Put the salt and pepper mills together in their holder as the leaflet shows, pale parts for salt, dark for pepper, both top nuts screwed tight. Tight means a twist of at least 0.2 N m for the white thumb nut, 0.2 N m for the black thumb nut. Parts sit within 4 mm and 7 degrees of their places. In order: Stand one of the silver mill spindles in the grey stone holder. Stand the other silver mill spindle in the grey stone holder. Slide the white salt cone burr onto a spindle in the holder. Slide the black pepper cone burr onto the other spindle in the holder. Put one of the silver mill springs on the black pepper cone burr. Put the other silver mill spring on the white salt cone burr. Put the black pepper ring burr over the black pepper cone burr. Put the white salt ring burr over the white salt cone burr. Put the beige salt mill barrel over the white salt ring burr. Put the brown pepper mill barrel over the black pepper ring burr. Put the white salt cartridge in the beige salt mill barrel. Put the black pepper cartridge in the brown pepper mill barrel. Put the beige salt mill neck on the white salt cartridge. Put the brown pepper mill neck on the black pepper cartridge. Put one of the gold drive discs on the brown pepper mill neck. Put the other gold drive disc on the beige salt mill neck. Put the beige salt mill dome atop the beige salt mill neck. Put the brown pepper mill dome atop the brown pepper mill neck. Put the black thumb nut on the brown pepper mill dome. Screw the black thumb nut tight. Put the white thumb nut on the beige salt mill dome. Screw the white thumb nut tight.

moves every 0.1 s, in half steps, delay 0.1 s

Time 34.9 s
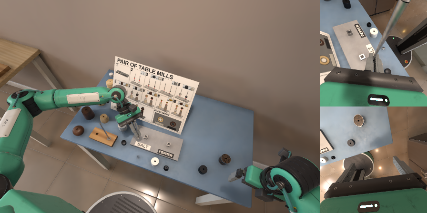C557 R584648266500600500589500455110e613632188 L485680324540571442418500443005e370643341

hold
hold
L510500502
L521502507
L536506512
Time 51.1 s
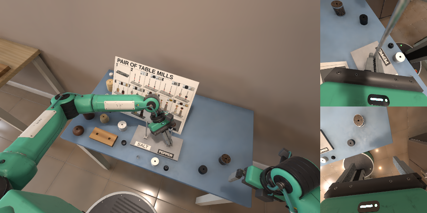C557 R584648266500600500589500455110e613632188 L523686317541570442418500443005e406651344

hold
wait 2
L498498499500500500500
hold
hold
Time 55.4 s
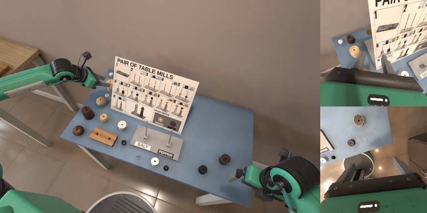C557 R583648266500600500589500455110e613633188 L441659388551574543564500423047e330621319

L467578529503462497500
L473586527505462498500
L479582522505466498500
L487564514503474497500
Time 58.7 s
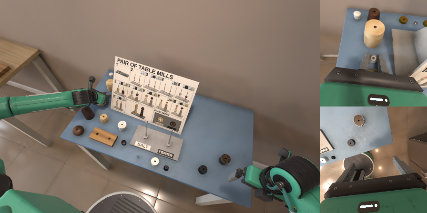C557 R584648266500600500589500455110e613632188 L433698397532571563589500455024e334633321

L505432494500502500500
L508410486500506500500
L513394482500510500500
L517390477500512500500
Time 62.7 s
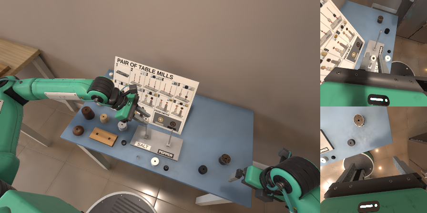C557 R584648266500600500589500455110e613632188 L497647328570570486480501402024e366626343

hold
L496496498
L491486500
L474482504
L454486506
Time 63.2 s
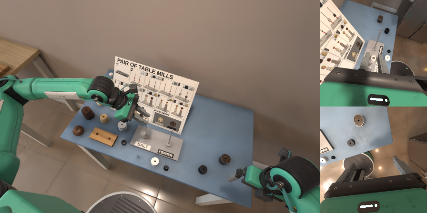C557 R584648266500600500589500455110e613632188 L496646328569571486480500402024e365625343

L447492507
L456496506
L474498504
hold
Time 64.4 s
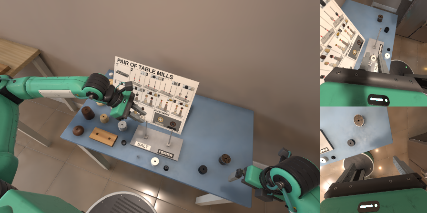C557 R584648266500600500589500455110e613632188 L494645328569571486480500402024e364625343

L501516498
L499514497
hold
L498510499
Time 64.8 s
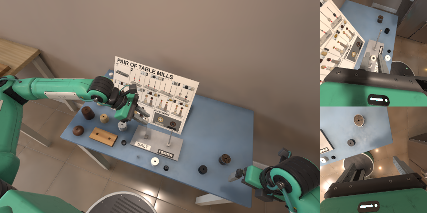C557 R584648266500600500589500455110e613632188 L496647328570570486480501402024e366626343

hold
hold
L496498500
L491486500
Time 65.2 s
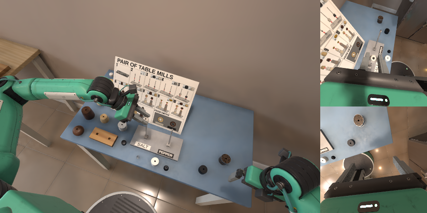C557 R584648266500600500589500455110e613632188 L496647328570570486480501402024e366626343

L477482503
L458486505
L449492506
L456496505
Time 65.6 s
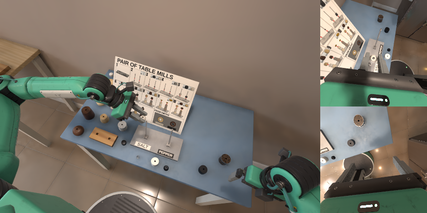C557 R584648266500600500589500455110e613632188 L492645329569571486480500402024e362625342

L477498503
hold
hold
L498498499
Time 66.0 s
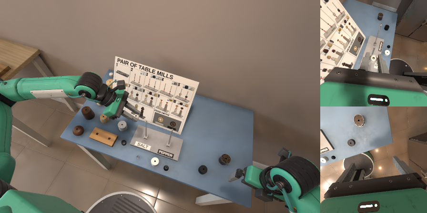C557 R584648266500600500589500455110e613632188 L487644330570570486480500402024e356625339

L499498497
L509498495
L525500494
L542502490
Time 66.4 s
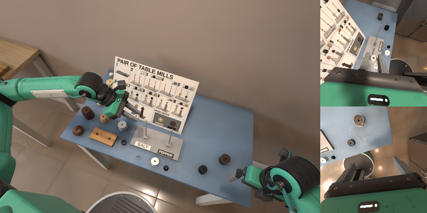C557 R583648266500600500589500455110e613632188 L487644330570571486480500402024e357625339

L551502490e553502524
L537508490e541502516
L518512493e523502508
L502516496
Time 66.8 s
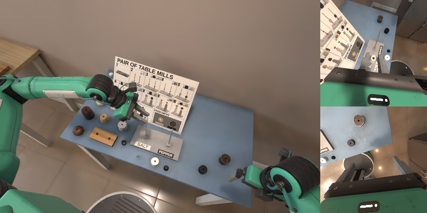C557 R584648266500600500589500455110e613632188 L497646328569571486480500402024e367625344

L498512499
L498508499
hold
hold
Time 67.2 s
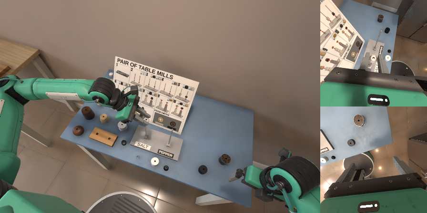C557 R584648266500600500589500455110e613633188 L497648328569571486480500402024e367626344

hold
L491510500
L486526502
L487544501
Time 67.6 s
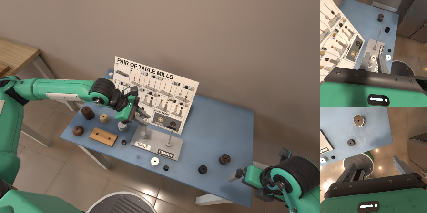C557 R584648266500600500589500455110e613633188 L496650328569571486480501402024e366627343

L494560499
L498576499
L498588499
L496594498
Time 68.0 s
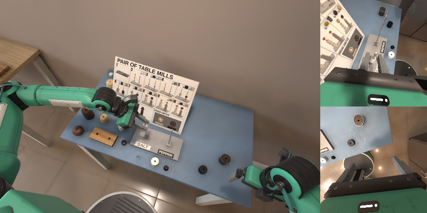C557 R584648266500600500589500455110e613633188 L496664328569571486480500402024e364632341

L496594498e500536489
L498586499500500500500
L498576499
L498556499
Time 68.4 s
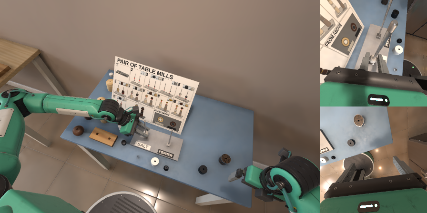C557 R584648266500600500589500455110e613632188 L495683328569571486480500402024e363640339

L499532497
L498514499
hold
hold
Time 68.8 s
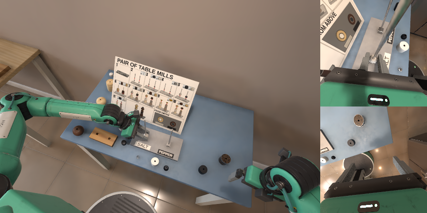C557 R584648266500600500589500455110e613632188 L495689328569571486480500402024e363644338

hold
R488504503497504501460 L499498497500500500516
R473514507491508505460e502504525 L496496498
R450528515485512509460e502502545 L484492502
R431538522482518512470e502494560 L468486508
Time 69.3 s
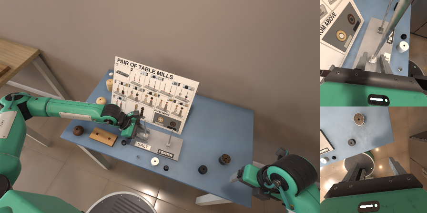C557 R581650267499600497588500452076e613633190 L495689328569571486480500402040e363644338

R419542525478522514500e501490566 L443478520499498497500
R416544526477524516500e499482565 L424472532499494497500
R413544527477524518500e498482565 L420470541500492496500
R413546527478524519500e496482564 L429476545501492494500
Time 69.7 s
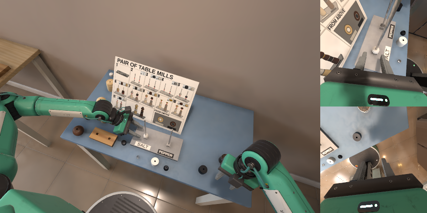C557 R566659272488598483580500440046e613631203 L485685332570570487482500402040e352639334

R415546528480524520500e490504561 L449484536500494496500
R416546531479524522500e486526562 L463488525499496497500
R416546531481524522500 L460484526499496497500
R414546530483524523500 L444482537499494497500
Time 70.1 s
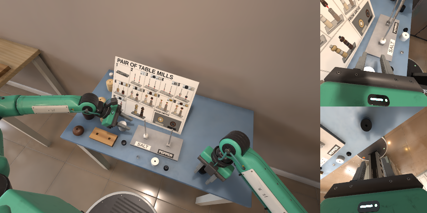C557 R548668279471591471569499427046e611631215 L473681340573567490486500401040e341634327

R412542531485524524500 L426474548501490498500
R414542532485524524500 L416472555500490500500
R418542531485524524500 L413470558500490500500
R423540529488522523500 L412470559500488500500
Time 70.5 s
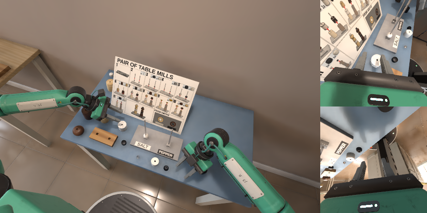C557 R531678285451581467555499417046e607641225 L459677350575566494493500400040e331629319

R442530522492518518500 L416470557502488501500
R463518514497512512500 L420472552501490503500
R482508505499506506500 L439478539500494500500
L463488525500496500500
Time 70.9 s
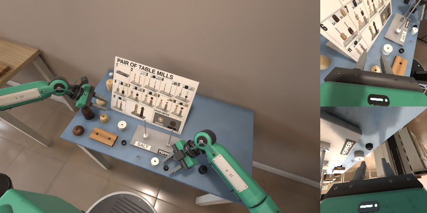C557 R518685291437571469544499410046e602649230 L441671362574567501501500400040e322622310

L484494512
L495496502
hold
hold
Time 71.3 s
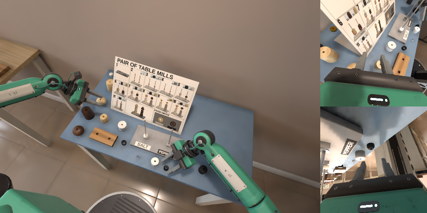C557 R517685291436571469544500410046e602650230 L436670366575567502502500400040e321621308

hold
hold
L502498496
R502498496
L503498497
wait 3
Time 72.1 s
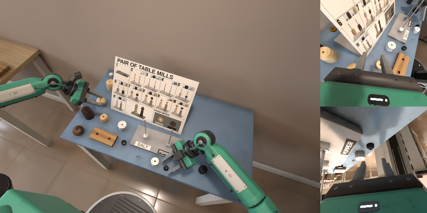C557 R518685291437571469544500410046e602650230 L436670365574567502502500400040e321621308

R499508497
R499522497
R496542498
R496554498
R499548497
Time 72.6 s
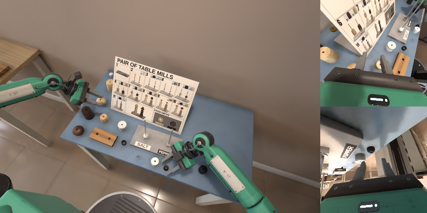C557 R517691291436571469544500410046e601653229 L436670365575567502502500400040e321621308

R501532498
R501514498
hold
hold
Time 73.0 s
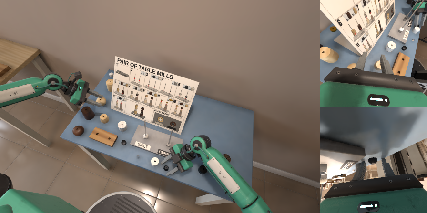C557 R517697291436571469544500410046e600655229 L436670365575567502502500400040e321621308

R501498498500500500463
hold
hold
hold
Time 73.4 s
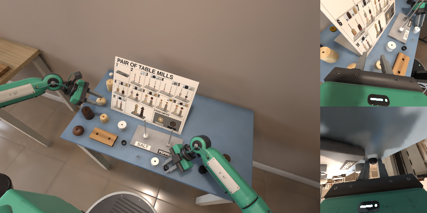C557 R517697291437571469544500410023e600655229 L436670365575567502502500400040e321621308

hold
hold
R501482498
R502460501
R507430510500506500500
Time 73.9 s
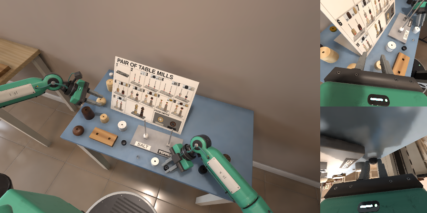C557 R517695291436571469544500410023e600655229 L436670366575567502502500400040e321621308

R511406520500510500500
R514392528500514500500
R516390533500516500500
R519390537500518500500
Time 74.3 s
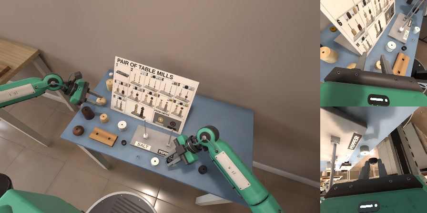C557 R519676296435571474536500407023e602648231 L436670365575567502502500400040e321621308

R519392537500518500500
R517394536499518502500
R516398533499516502500
R513420525500512500500
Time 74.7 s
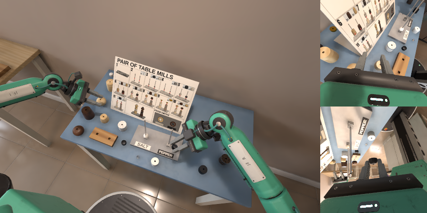C557 R523653304431571483524499403023e604639234 L436670365575567502502500400040e321621308

R508448517502508501500
R506474507
R503492499500502500500
hold
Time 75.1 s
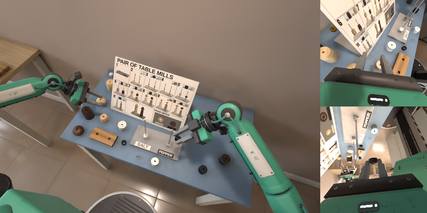C557 R524644307430571486519500402023e604634237 L436670365575567502502500400040e321621308

hold
R495498511e493496515
R489500526e488492527
R480500544 L499498497
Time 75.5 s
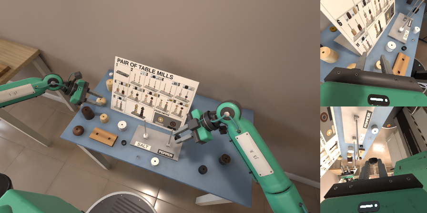C557 R523644310431571486519499402023e603633239 L436670365574567502502500400040e321620308

R478500554
R481506542
R491514520
R498516504
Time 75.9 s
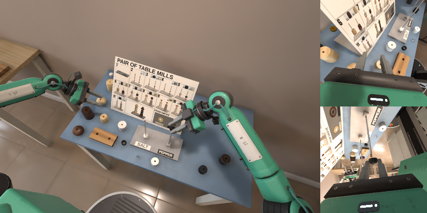C557 R519646319431571486519499402023e598633247 L436670366575567502502500400040e321620308

R501514498
hold
hold
hold
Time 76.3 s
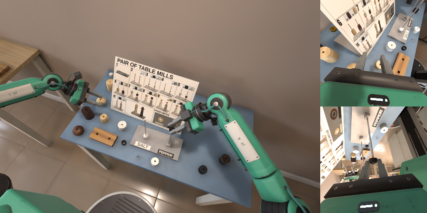C557 R519648319431571486519500402023e598634247 L436670365575567502502500400040e321620308

R502498496
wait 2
R502514496
R501532498
R499556497
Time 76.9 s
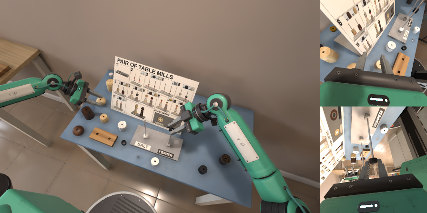C557 R520650319431571486519500402023e598634247 L436670365575567502502500400040e321620308

R499574497
R502586496
R502588496
R501588498502500501500
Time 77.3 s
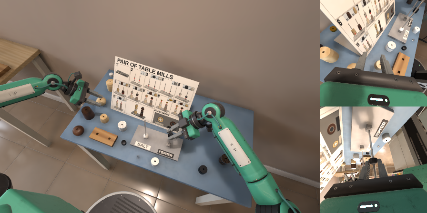C557 R520666319431571486519499402023e598641245 L436670365575567502502500400040e321620308

R501586498
R501580498
R499568497
R502548496e496512498
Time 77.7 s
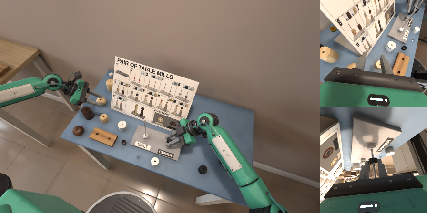C557 R519683319430570486519500402023e596650242 L436670365575567502502500400040e321620308

R502528496e498506499
R501510498
R499504497
hold
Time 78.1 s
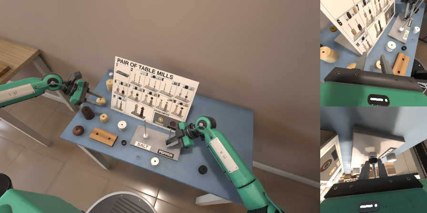C557 R519689319430571487519500402023e595652241 L436670365575567502502500400040e321620308

hold
hold
R501498498500500500516
hold
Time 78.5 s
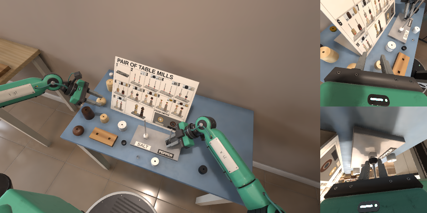C557 R520689319431571487519500402023e595652241 L436670365575567502502500400040e321620308

hold
hold
R509494500
R523490502
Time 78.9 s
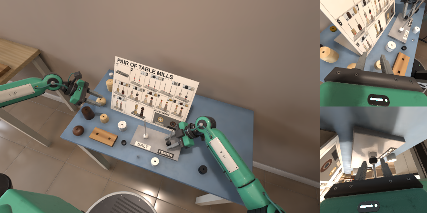C557 R520689319431571486519500402039e595652242 L436670365575567502502500400040e321620308

R537482501500502500500
R545478496500504500500
R536472474502510501504
R513470442502520501500
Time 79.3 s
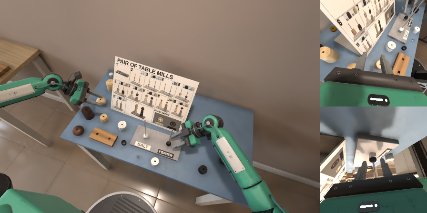C557 R527685319430571488517500401040e597650240 L436670365575567502502500400040e321620308

R482474422501528503497
R454482422499532506500
R432492441499530508500
R421504467499524508500
